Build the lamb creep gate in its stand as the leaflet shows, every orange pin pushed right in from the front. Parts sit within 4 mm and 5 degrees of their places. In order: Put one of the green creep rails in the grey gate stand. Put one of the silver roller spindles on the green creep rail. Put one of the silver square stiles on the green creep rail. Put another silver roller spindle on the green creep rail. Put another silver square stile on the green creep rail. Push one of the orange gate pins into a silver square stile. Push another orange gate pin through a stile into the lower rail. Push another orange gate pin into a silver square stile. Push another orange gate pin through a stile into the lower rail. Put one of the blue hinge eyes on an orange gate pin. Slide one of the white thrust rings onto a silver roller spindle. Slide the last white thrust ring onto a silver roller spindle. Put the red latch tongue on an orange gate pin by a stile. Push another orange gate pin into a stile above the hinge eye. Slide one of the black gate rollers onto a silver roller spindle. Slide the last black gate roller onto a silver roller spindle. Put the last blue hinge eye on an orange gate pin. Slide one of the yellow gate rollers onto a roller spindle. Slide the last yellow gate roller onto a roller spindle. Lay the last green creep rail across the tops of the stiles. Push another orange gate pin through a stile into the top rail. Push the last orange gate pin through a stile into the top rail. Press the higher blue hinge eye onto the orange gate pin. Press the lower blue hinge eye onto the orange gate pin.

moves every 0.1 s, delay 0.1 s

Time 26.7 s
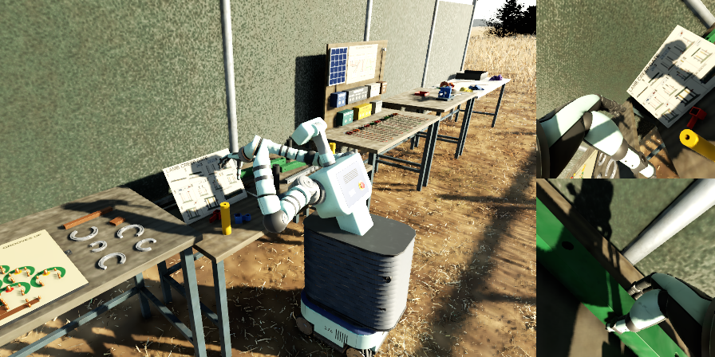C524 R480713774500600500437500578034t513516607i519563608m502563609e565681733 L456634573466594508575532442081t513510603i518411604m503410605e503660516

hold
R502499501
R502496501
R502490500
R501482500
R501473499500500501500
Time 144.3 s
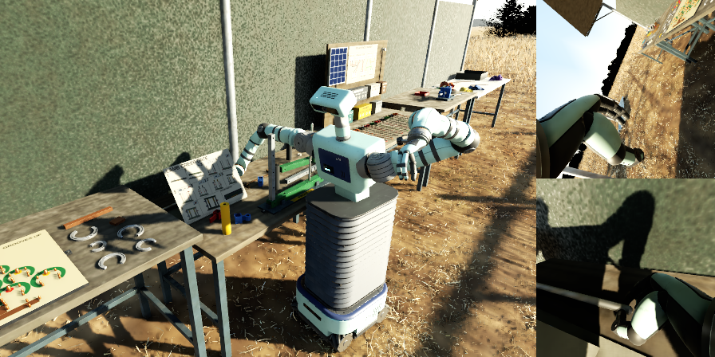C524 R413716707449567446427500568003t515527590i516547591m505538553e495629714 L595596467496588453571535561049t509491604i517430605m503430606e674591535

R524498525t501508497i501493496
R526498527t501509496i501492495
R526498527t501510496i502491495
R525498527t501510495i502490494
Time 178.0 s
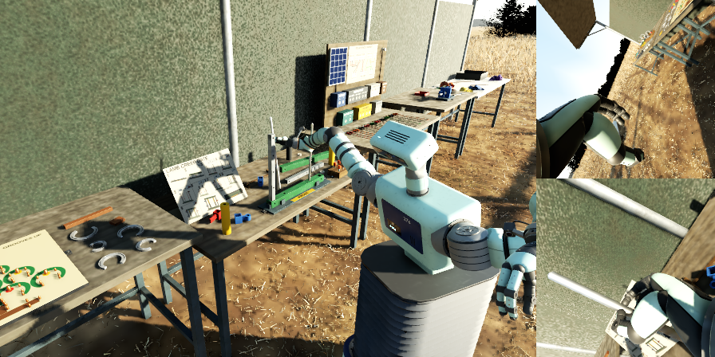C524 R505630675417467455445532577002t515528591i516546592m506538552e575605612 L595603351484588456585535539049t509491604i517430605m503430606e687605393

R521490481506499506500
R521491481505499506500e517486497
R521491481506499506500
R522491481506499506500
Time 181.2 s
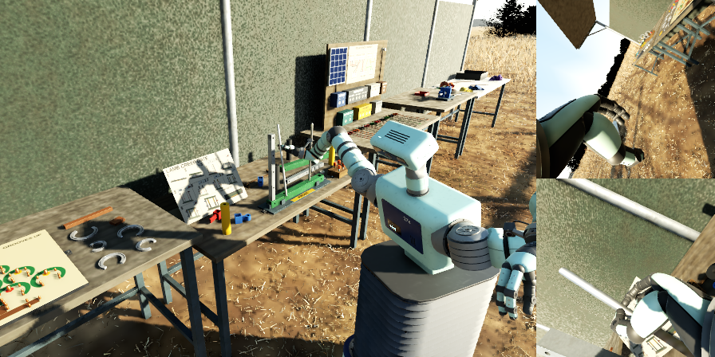C524 R510638670421464451442520579002t517528591i516546592m506538552e575610615 L595603351484588456585535539049t509491604i517430605m503430606e687604393

R483497516493501493500
R483497517493501493500
R484497517494501493500
R484497517494500493500
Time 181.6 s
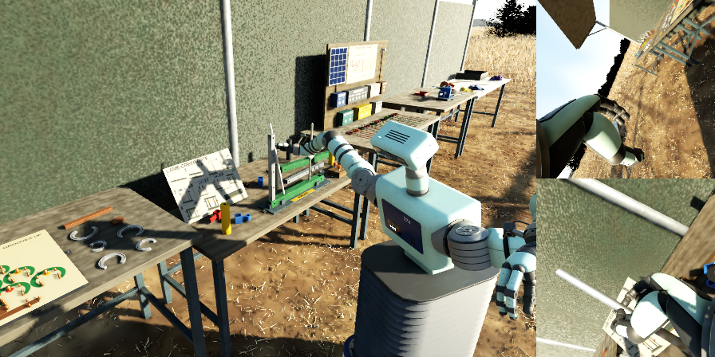C524 R502638677417468454445534576002t516528591i516546592m506538552e570616615 L595603351484588456585535539049t509491604i517430605m503430606e687604393

R488497513495500495500
R495497506497501498500
hold
hold
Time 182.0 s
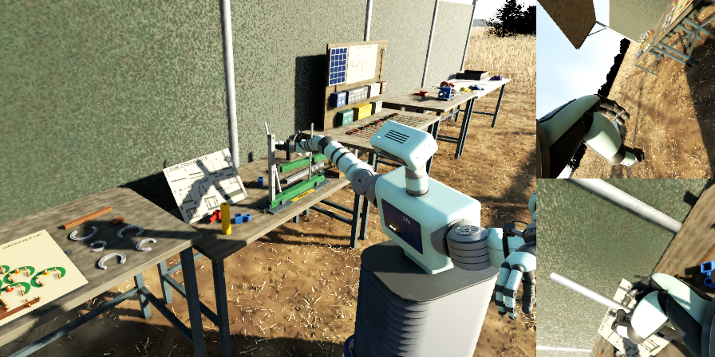C524 R498638681416469456446540574002t515528591i516546592m506538552e567621615 L595603352484588456585535539049t509491604i517430605m503430606e687604393

hold
R501493500
R502488499
R504483497
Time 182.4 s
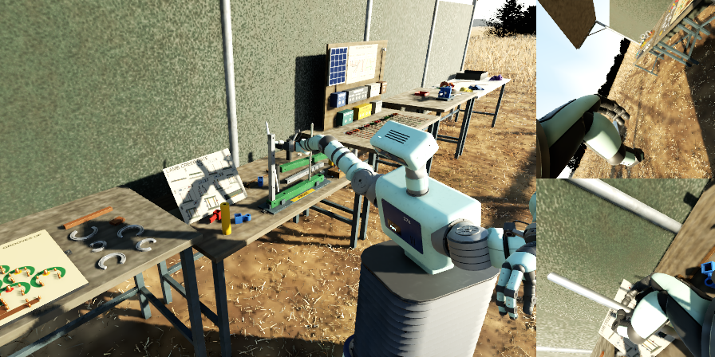C524 R498636681416469456447540574002t515528591i516546592m506538552e568619615 L595603352484588456585535539049t509491604i517430605m503430606e687604393

R507481494501500501500
R513483489503500503500
R518487485505500505500e513477496
R520490482506500506500
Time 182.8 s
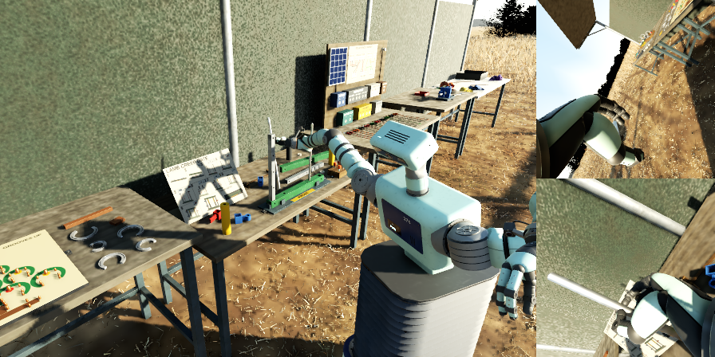C524 R503630677417467455445534576002t515528591i516546592m506538552e573610614 L595603351484588456585535539049t509491604i517430605m503430606e687604393

R521491481506500505500
R521491480505499505500
R521490481505499506500
R522490481506499506500
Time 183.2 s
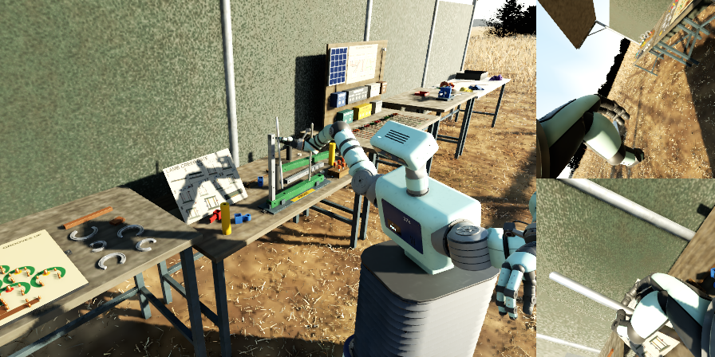C524 R511627668420464453443523579002t515528591i516546592m506538552e580601612 L595603351484588456585535539049t509491604i517430605m503430606e687604393

R522491481506499506500
R521491481506500506500
R521491482506500506500
R522491482506499506500
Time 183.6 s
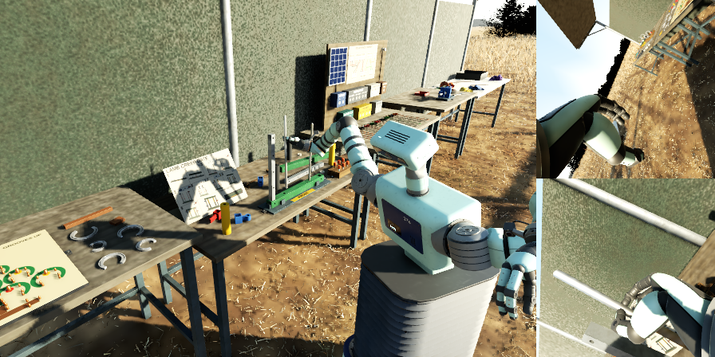C524 R520624660423462449442511581002t516528591i516546592m506538552e587596609 L595603351484588456585535539049t509491604i517430605m503430606e687604393

R521492482505499506500
R517496485504499505500
R513501489504500504500
R507504494
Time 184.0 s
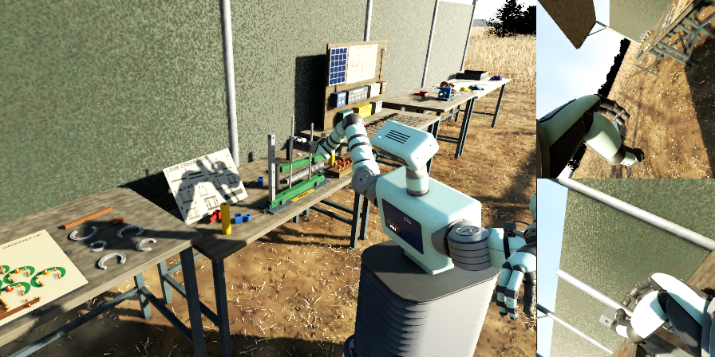C524 R527623653426459447441501581002t516528591i516546592m506538552e592593608 L595603351484588456585535539049t509491604i517430605m503430606e687604393

R503505498
R502503500
R501499500500499500500
hold
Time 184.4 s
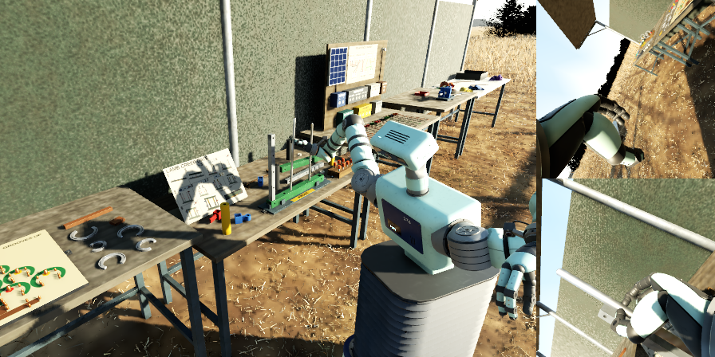C524 R527626653426459446441500581002t516528591i516546592m506538552e592595609 L595603351484588456585535539049t509491604i517430605m503430606e687604393

hold
R501508499501500499500
R500519500
R500522501500500499500
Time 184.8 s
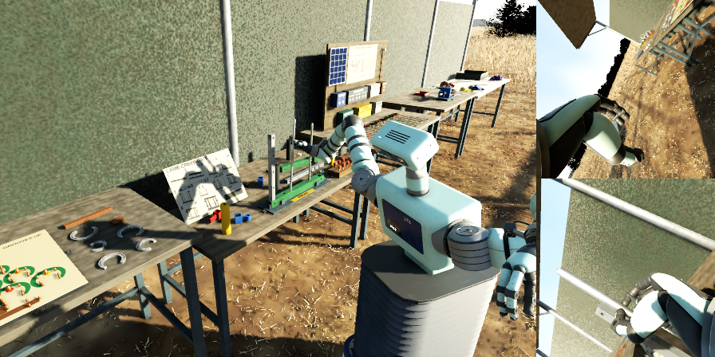C524 R527630653426461445441500580002t516528591i516546592m506538552e590597611 L595603351484588456585535539049t509491604i517430605m503430606e687604393

R499521501500500498500
R498518502
R497515503501500499500
R494509506t500511495
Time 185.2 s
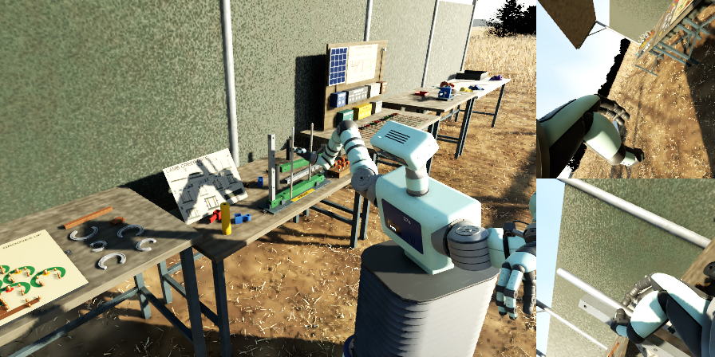C524 R526640654425463445440501580002t516528591i516546592m506538552e586603614 L595603351484588456585535539049t509491604i517430605m503430606e687604393

R491503509
R489499511499501499500
R487498512498501497500
R486497514496500495500e485505499
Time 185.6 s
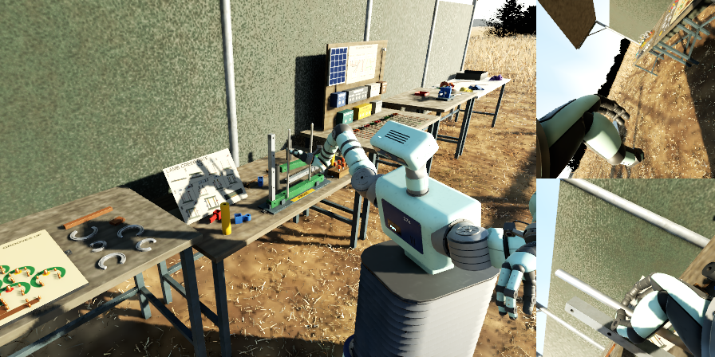C524 R520641659424463446441504580002t516528591i516546592m506538552e581607615 L595603351484588456585535539049t509491604i517430605m503430606e687604393

R484497516494500494500
R483498516493501493500
R483497516493501492500
R483497517493501492500
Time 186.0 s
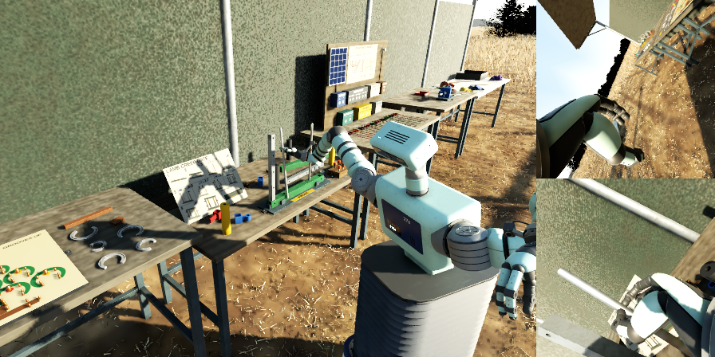C524 R512641667421467449441518579002t516528591i516546592m506538552e575610614 L595603351484588456585535539049t509491604i517430605m503430606e687605393

R484497517493501493500
R483497516493501493500
R483497516493501493500
R483496517493500493500
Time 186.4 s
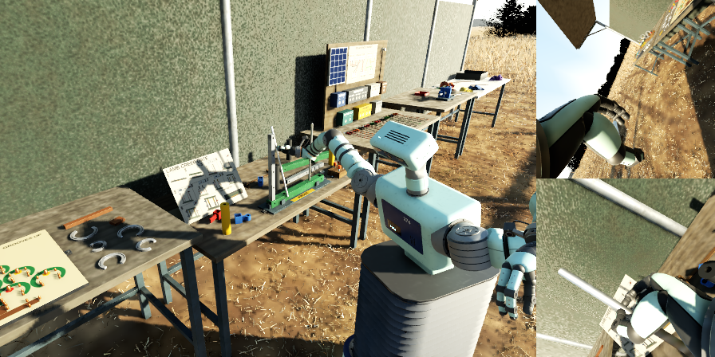C524 R504642675417470453445533576002t516528591i516546592m506538552e571614615 L595603351484588456585535539049t509491604i517430605m503430606e687605393

R485497516493500493500
R491497510496501495500
hold
hold
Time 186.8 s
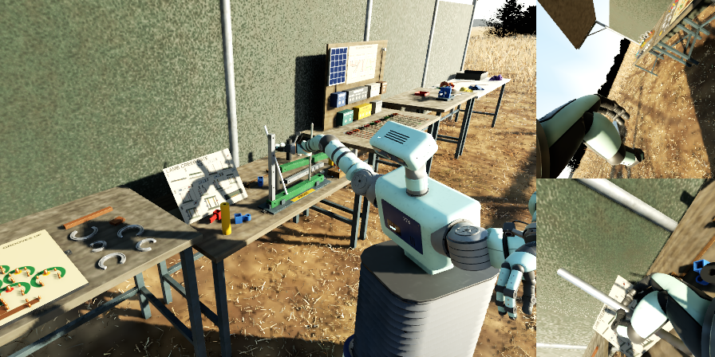C524 R499642680415473455447542574002t515528591i516546592m506538552e568619615 L595603352484588456585535539049t509491604i517430605m503430606e687605393

hold
R505498505
R507498510
R506498511
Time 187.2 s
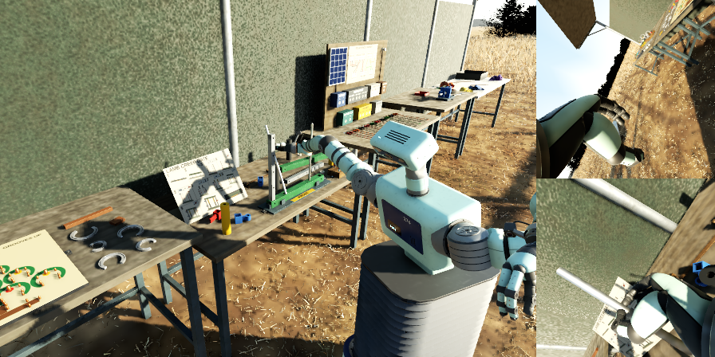C524 R501641682415473455447542574002t515528591i516546592m506538552e567622616 L595603351484588456585535539049t509491604i517430605m503430606e687605393

R505498509
R501497507
R497497505
R496497505
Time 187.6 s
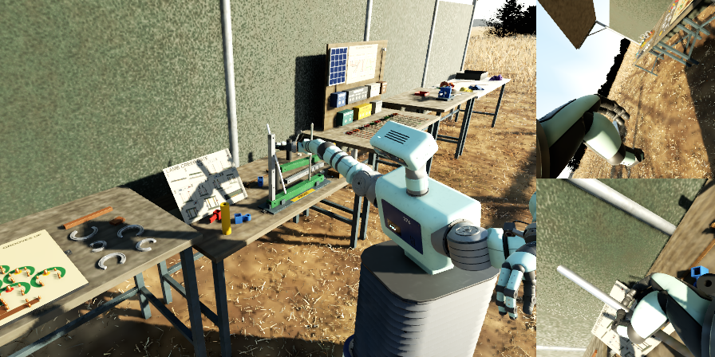C524 R501642685415473455447542574002t515528591i516546592m506538552e566630617 L595603351484588456585535539049t509491604i517430605m503430606e687605393

R497497504
R499498502
hold
hold
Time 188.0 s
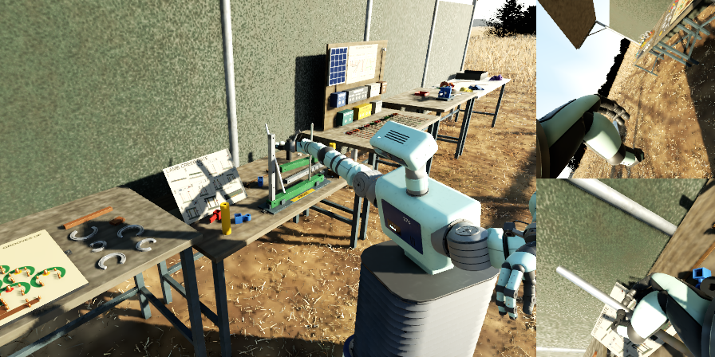C524 R500642687415473455447542574002t515528591i516546592m506538552e567635618 L595603351484588456585535539049t509491604i517430605m503430606e687605393

hold
R499497496501501501500
R498497492501500502500e497483497
R501496488502500503500
R505494486504500503500
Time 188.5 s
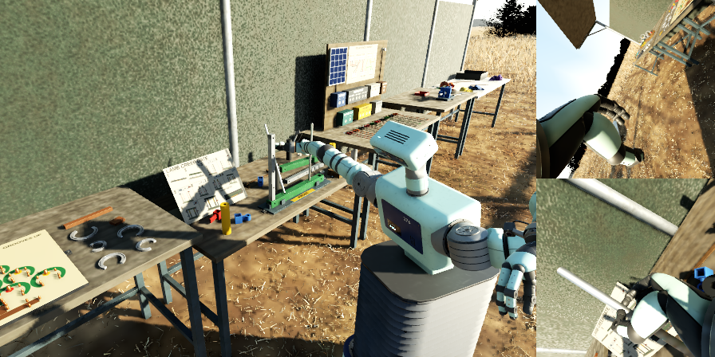C524 R499642685415472455447540575002t515528591i516546592m506538552e566628617 L595603351484588456585535539049t509491604i517430605m503430606e687605393

R510493483505499505500
R513492481506499506500
R515492481507500507500
R516493482507500507500
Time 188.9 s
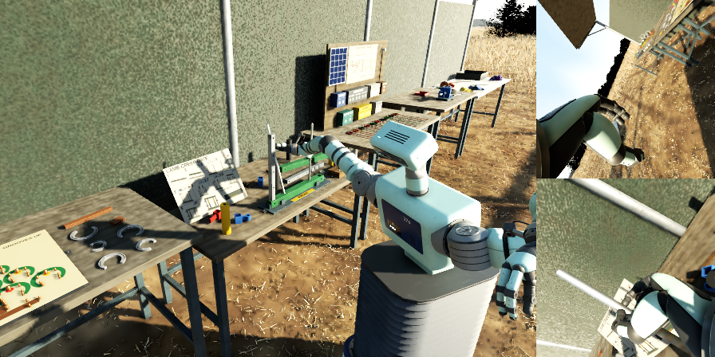C524 R503640677418469453444530578002t515528591i516546592m506538552e569616615 L595603351484588456585535539049t509491604i517430605m503430606e687605393

R518495484507500507500
R518496485507499507500
R518497485507499507500
R518498485507500507500
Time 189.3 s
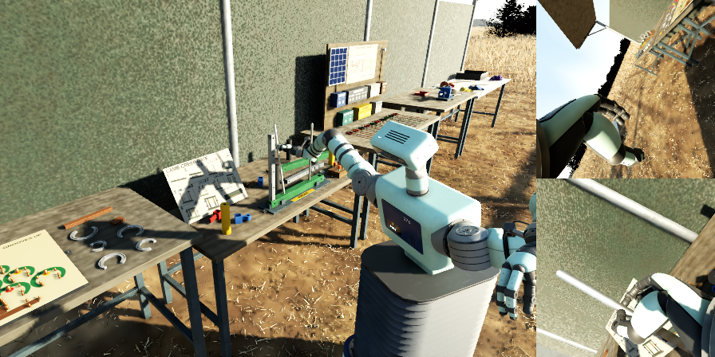C524 R510639670421465449442515580002t515528591i516546592m506538552e572611614 L595603351484588456585535539049t509491604i517430605m503430606e687605393

R518498485507500507500
R517499485506499507500
R511499491504499504500
R505498497
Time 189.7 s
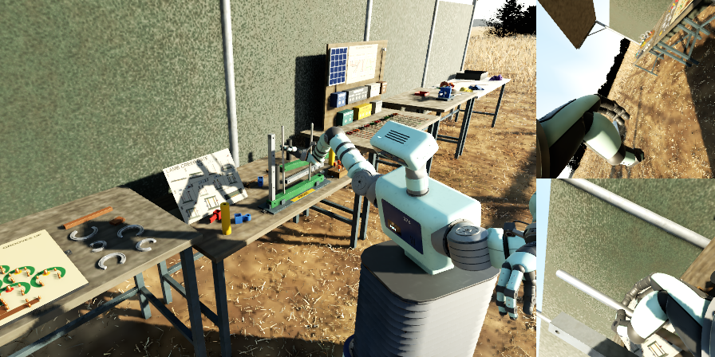C524 R516639663425463446441503581002t515528591i516546592m506538552e573610614 L595603351484588456585535539049t509491604i517430605m503430606e687605393

hold
hold
R502502500
R502507500
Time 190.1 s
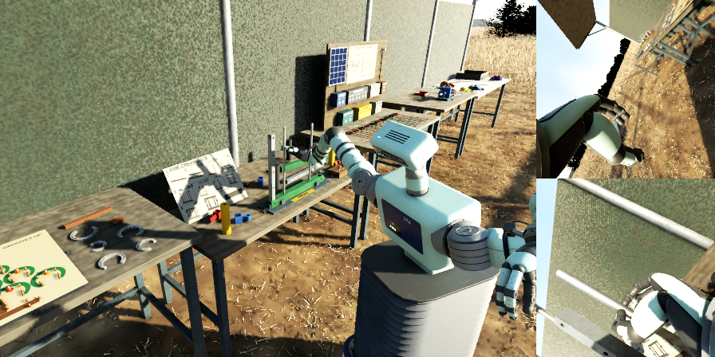C524 R517639663425463445441502581002t515528591i516546592m506538552e573610614 L595603351484588456585535539049t509491604i517430605m503430606e687605393

R501509499
R501508499
R502504499
hold
